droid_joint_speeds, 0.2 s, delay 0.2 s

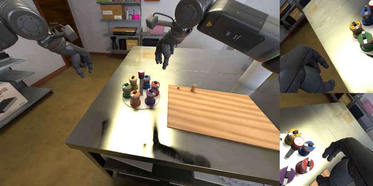R joints 124 29 -84 84 -98 82 -137, 601 -99 224, 3 -2 -100, 97 22 2, 41, tips 15 19 124, 24 75 125, 6 75 126, -10 41 65, -22 40 58. L joints 133 52 -99 95 94 -73 30, 564 237 197, -1 0 -100, -97 26 1, 17, tips 15 -25 124, 15 -70 125, 6 -43 74, -10 -40 66, -22 -39 60. Torso joints 174. Base. Head 0 30. Camera 174 0 413, 76 0 -65, 0 -100 0

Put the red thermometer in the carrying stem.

[0.06, 0.48, 0.05, 0.20, 0.20, 0.05, -0.33, 0.57, 0.000, 0.000, 0.000, 0.000, 0.000, 0.000, 0.000, 0.000, 0.000, 0.000, 0.000, 0.000, 0.004, -0.005, 0.004, -0.03, 0.00, -0.01, 0.00, -0.01, 0.02, 0.00, 0.83, 0.000, 0.000, 0.000, 0.000, 0.000, 0.000, 0.000, 0.000, 0.000, 0.000, 0.000, 0.000, 0.000, 0.000, 0.000, 0.008, 0.000, 0.000, 0.00, 0.00, 0.00]
